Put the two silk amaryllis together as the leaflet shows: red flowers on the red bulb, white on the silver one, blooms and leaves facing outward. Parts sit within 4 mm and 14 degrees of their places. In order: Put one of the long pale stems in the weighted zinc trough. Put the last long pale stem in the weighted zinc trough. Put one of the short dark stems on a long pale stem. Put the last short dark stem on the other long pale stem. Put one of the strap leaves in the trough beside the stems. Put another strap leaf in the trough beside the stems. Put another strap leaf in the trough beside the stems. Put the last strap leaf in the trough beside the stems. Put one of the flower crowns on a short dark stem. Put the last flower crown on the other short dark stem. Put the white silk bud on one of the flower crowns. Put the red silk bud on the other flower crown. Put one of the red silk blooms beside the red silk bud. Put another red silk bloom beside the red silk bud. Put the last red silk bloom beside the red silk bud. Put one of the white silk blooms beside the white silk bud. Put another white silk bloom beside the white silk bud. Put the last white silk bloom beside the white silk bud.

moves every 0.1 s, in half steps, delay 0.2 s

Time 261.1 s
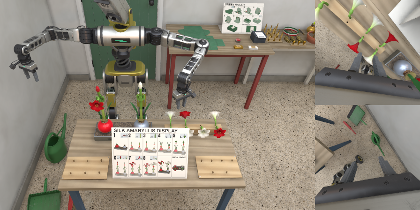C543 R302749571500600500409500542064e324702639 L548772528502600495406500467032e574695594

L531568503499546498500
L517544502500532500500
L506520499498516501500
L503508501
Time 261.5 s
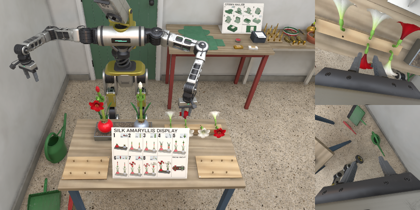C543 R302749571500600500409500542064e324702639 L554785529500600494400500496032e574699594

L500500500
hold
hold
hold
hold
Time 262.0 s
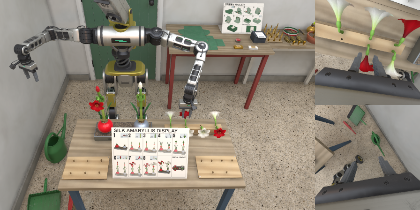C543 R302749571500600500409500542064e324702639 L554786529500600494400500497032e574699594

L499500498
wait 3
L500512500
L500526500
L500536500
L501536497
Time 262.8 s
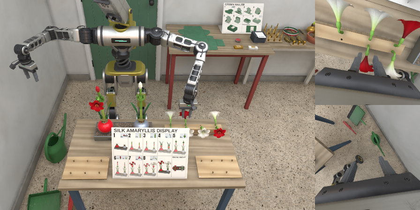C543 R302749571500600500409500542064e324702639 L554788529500600494400500497032e573700593

L501532497e494506485
L499526498
L500518500
L500512500
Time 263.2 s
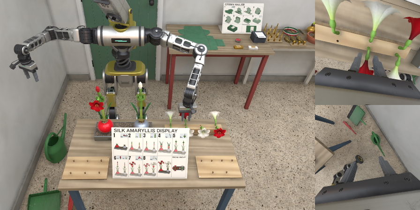C543 R302749571500600500409500542064e324702639 L554795528500600494400500497032e572702590

L502506499
hold
L500500500
L500500500499500498468
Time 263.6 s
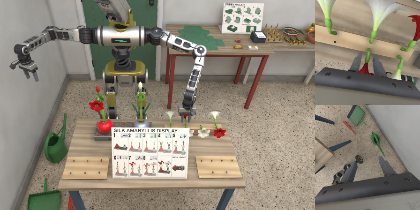C543 R302749571500600500409500542064e324702639 L554797528500600494400500497032e572703590

hold
hold
hold
hold
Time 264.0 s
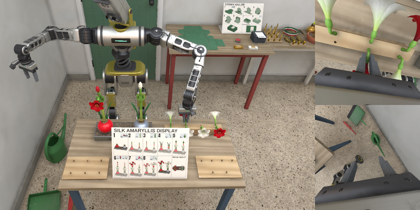C543 R302749571500600500409500542064e324702639 L554797528501600493400501497011e572703590

hold
L498486501
L498472501
L497462502
L492456502
L474444503503500501500
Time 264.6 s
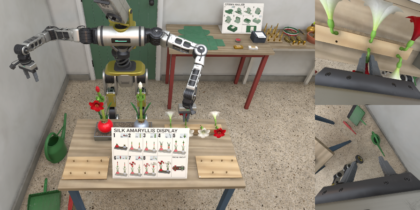C543 R302749571500600500409500542064e324702639 L554793528501600493400501497011e573701591

L454432500504500500500
L435422502504500500500
L421416505505500502500
L413414507507500501500
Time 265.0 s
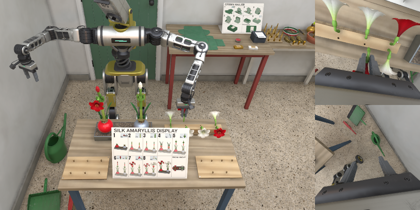C543 R302749571500600500409500542064e324702639 L547780529501600495400501497011e573697592

L411418508507500501500
L408422508507500501500e483484452
L405424510507500501500
L402426509507500501500
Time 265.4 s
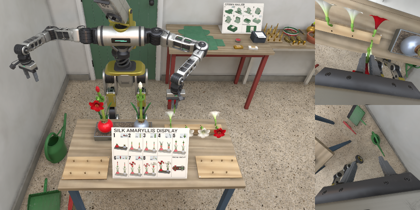C543 R302749571500600500409500542064e324702639 L526760530500600499400500497011e571695586

L400430510507500501500
L398434506507500501500
L395438504505500502500
L394442502507500501500e435474420
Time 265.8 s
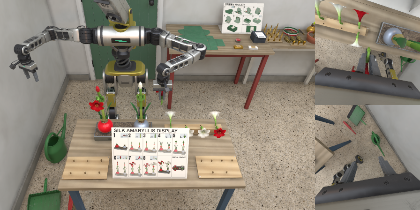C543 R302749571500600500409500542064e324702639 L505745532501600504400501497011e564692571

Re499498498 L393444500e425470423
L391448497504500500500e416474428
L389450493505500502500e408476434
L388450492505498502500e402468443
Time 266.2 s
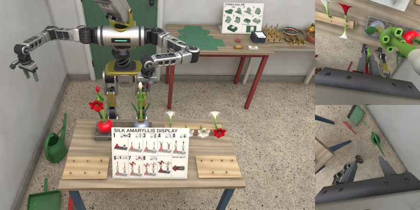C543 R302749571500600500409500542064e324702639 L485734532501600507400501497011e548686555

L387454490505498502500
L388456487504500500500
L388456484503500501500
L386458484504500503500
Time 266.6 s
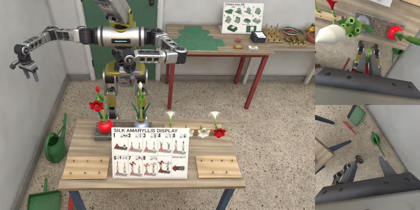C543 R302749571500600500409500542064e324703639 L458722529501599512400501496011e525680543

L386460481504500503500e384472489
L397466480503500501500e390472500
L412472482503500501500e401478507
L435484486e423488509
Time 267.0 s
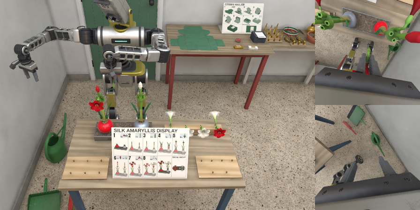C543 R302749571500600500409500542064e324702639 L437715526500599515400501496011e501674541

L455492489501500502500
L477498492
hold
hold
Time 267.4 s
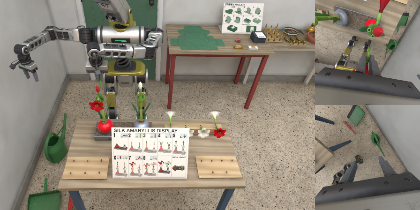C543 R302749571500600500409500542064e324702639 L424711524500599517400501496011e488673542

hold
hold
L502506487
L503512473
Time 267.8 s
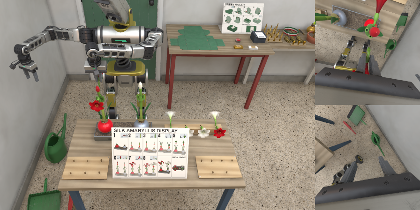C543 R302749571500600500409500542064e324702640 L424711523500599517400500496011e488673542

L502518467
L501522469498502501500
L502526478
L500526488
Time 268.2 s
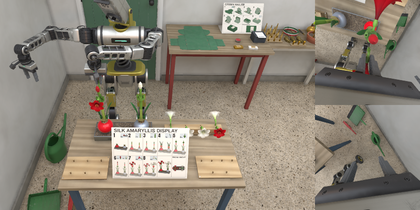C543 R302749571500600500409500542064e324702639 L424714518500599517400500496011e486675542

L501524497
L499524503
L500522504
L500522504
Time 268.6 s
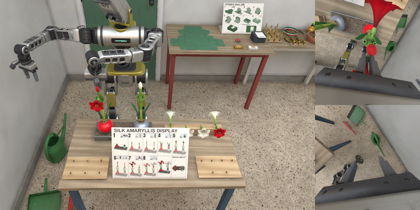C543 R302749571500600500409500542064e324702639 L424720516499599516400500497011e487678542

L500518509496500500500
L500512512489500501500
L500506516487500501500e521490497
L499504519484500500500
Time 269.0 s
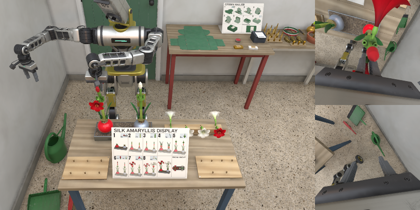C543 R302749571500600500409500542064e324702639 L424724517499599514400500497011e490680541

L499504519484500500500
L498504517484500500500
L500504512484500500500
L499502507486500499500
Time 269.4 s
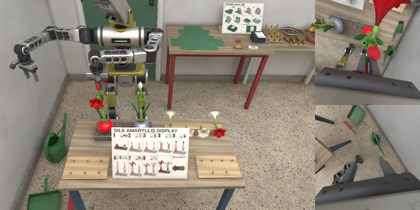C543 R302749571500600500409500542064e324702639 L424725522499600501400499497011e493677541

L500502504491500500500
L500500500
hold
L500500500
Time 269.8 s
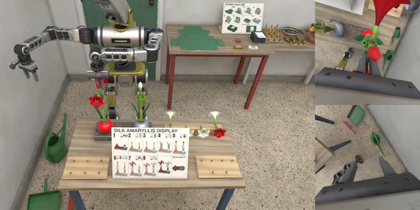C543 R302749571500600500409500542064e324702639 L424725523499600493400499497011e495677541

hold
hold
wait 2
L501500502499500498500
hold
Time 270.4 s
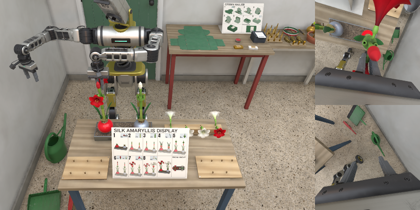C543 R302749571500600500409500542064e324702639 L424725523499600494400499497011e495677541

L500500500
hold
L500500500500500500526
hold
hold
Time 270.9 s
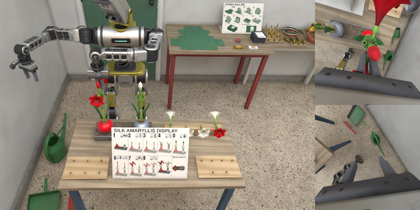C543 R302749571500600500409500542064e324702639 L424726523500600493400500497020e494676541

hold
L500492500
L500478500
L499460503
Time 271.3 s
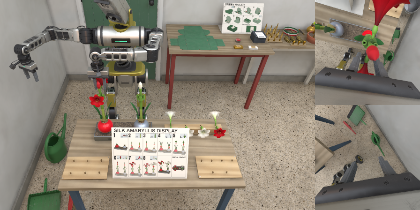C543 R302749571500600500409500542064e324702639 L424725523500600493400500497037e494676541

L500444504
L500438504500498500500
L503442505500494500500e496462509
L515460510500482500500
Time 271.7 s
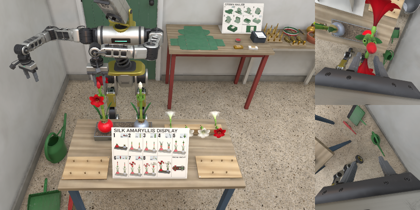C543 R302749571500600500409500542064e324702639 L424716523500600493400500497037e494671542

L536488515500466500500
L562516521500450500495
L585538528502438499500
L597550535502432499500
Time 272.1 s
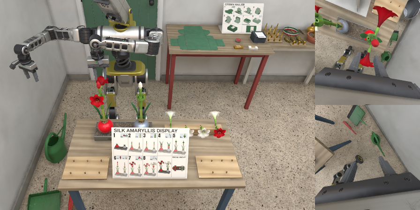C543 R302749571500600500409500542064e324702639 L431711527501600493404499473032e501668542

L603558537500432500500e602522507
L604560534500430500500e603520516
L603564529502430499500e599522522
L600564524502428499500
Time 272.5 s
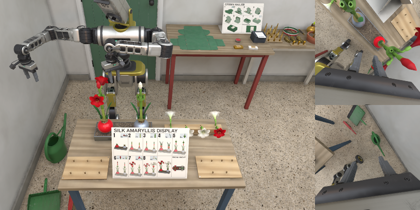C543 R302749571500600500409500542064e324702639 L450721533504600494424499435032e522672544

L596562520502428499500
L590562514502428499500
L586562507502428499500
L585562501500428500500
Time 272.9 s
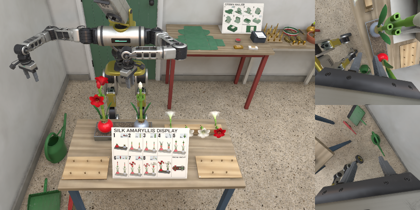C543 R302749571500600500409500542064e324702639 L470734538506600497467499406032e541679551

L586564493500428500500
L584564486500428500500e557526548
L579564477500428500500
L577564471500430500500
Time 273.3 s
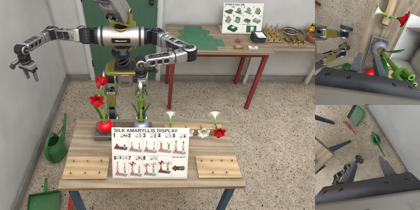C543 R302749571500600500409500542064e324702639 L489748538506600501520500402032e555686561

L576564464502430499500
L577566457500428500500
L576568448499428498500
L578570443499430498500
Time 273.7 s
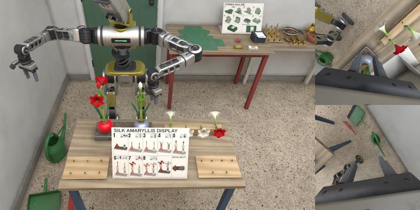C543 R302749571500600500409500542064e324702640 L507763530504600505572501431032e562692569

L576572439500432500500e497522499
L569568443498434501500
L558558447497440499500
L541544459499452498500
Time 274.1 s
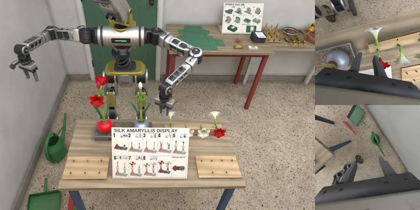C543 R302749571500600500409500542064e324702640 L524779518501600507597500475032e561697569

L522528474500466500500
L509514488498480501500
hold
hold
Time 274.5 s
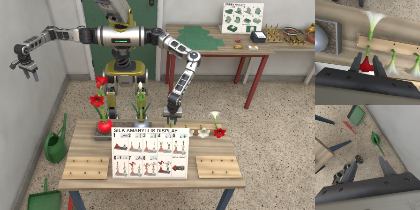C543 R302749571500600500409500542064e324702639 L530785512500600507600500501032e559701567

L498500501500500500500
L500500500
L500506500
L498518501
L498530501
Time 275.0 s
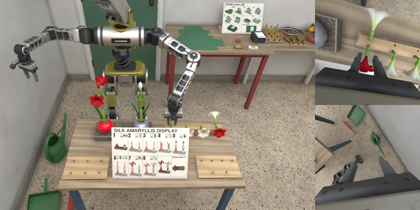C543 R302749571500600500409500542064e324702639 L530786512500600507600500503032e559702567

L499538503
L499536503
L499530503
L500522500
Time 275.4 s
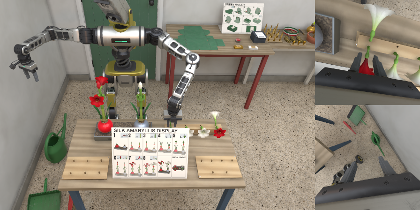C543 R302749571500600500409500542064e324702639 L530792512500600507600500503032e558705566

L500516500
L500508500
L500502500
hold
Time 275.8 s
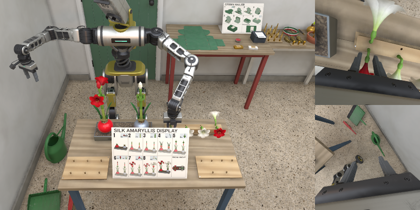C543 R302749571500600500409500542064e324702639 L530797513500600507600500503032e557707566

L500500500500500500468
hold
hold
hold
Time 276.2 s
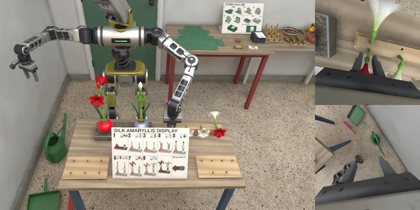C543 R302749571500600500409500542064e324702639 L530797513500600507600500503011e557707566

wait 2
L500488500
L499474498500498500500e505482502
L498460497500494500500e507476501
L493456492500490500500
L481444483498478501500
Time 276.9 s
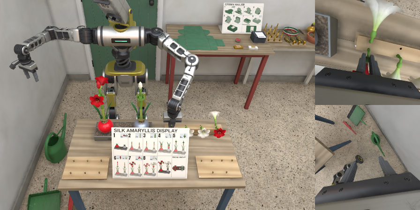C543 R302749571500600500409500542064e324702639 L530793512500600507600500504011e558704566

L466432471497466499500
L450422459499456498500
L437414453499452498500
L433412450497450499500e463464459
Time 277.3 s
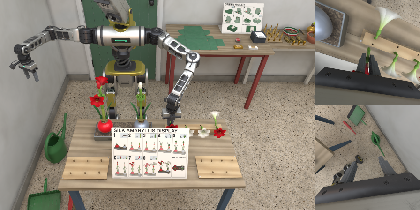C543 R302749571500600500409500542064e324702640 L523778506499600505596500527011e556699563

L430412452497448499500
L427412456497446499500
L423414460497444499500
L419416470499442498500
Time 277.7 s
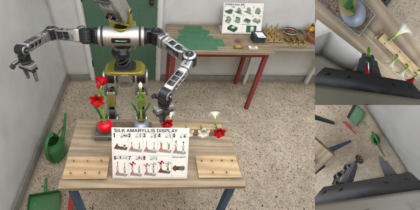C543 R302749571500600500409500542064e324702640 L510761497498600503582500557011e548692555

L413418480499440498500
L408422492499442498500e443456472
L405426502499444498500
L406428516499448498500
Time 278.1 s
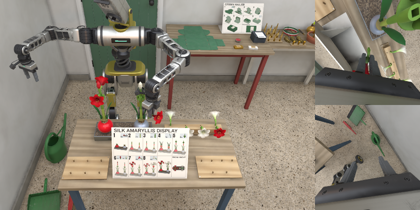C543 R302749571500600500409500542064e324702639 L490742491499600501546500589011e536684547

L404434528499454498500
L403440540499458498500
L404444546499464498500
L404448554500472500500e446462493
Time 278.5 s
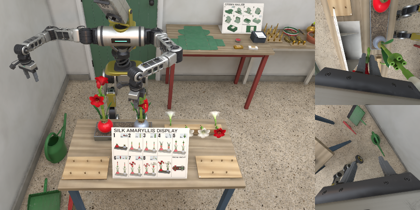C543 R302749571500600500409500542064e324702639 L469727497500600500513500599011e524676544

L406452557500480500500
L417460556
L428468552
L446478539
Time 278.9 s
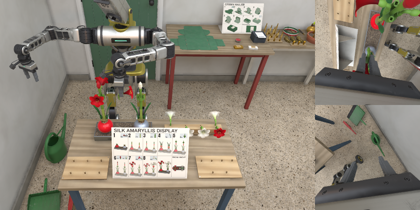C543 R302749571500600500409500542064e324702639 L450717508501600500498500600011e512669542

L464490529
L481496515
hold
hold
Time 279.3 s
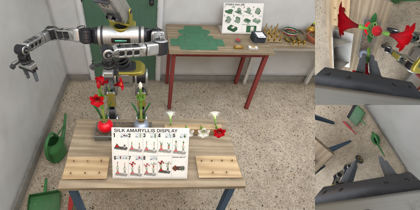C543 R302749571500600500409500542064e324702639 L441714515501600500498500600011e507667542

L502502499500498500500
hold
hold
L486504499
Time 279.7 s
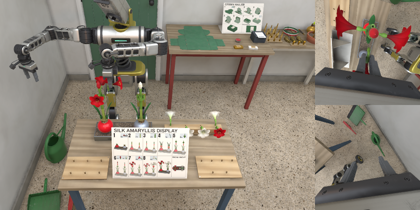C543 R302749571500600500409500542064e324702640 L441714515501600500497500600011e507668542

L472508499501500502500
L465514499
L465518499
L474522498
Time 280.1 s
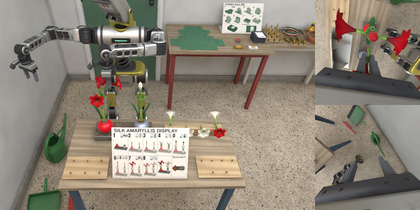C543 R302749571500600500409500542064e324702640 L436716515500600500497500600011e503669542

L486524499
L496524500e500504500
L500524500
L502524499
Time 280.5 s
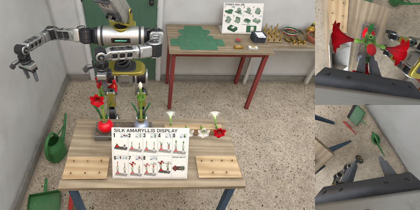C543 R302749571500600500409500542064e324702640 L433720514500600500497500600011e499671542

L502524499501500502500
L506518499499500507500
L513510499501500513500
L516504500500500516500
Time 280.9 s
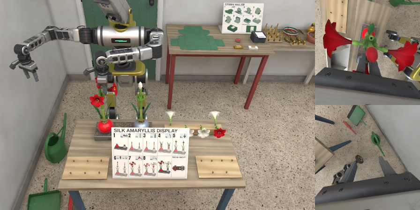C543 R302749571500600500409500542064e324702640 L433725514498600500497500600011e501673541

L517504502501500518500
L516506500500500516500
L513504499499500514500
L509502500
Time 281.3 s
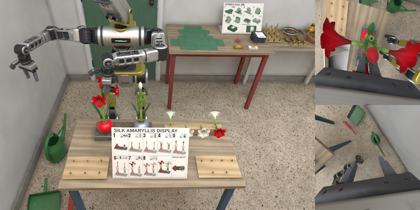C543 R302749571500600500409500542064e324702639 L437727514486599500497500600011e512676541

hold
hold
hold
L500500500500500500526
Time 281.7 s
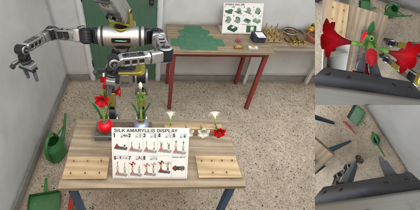C543 R302749571500600500409500542064e324702639 L438727514482598499497500600011e515677541

hold
hold
hold
hold
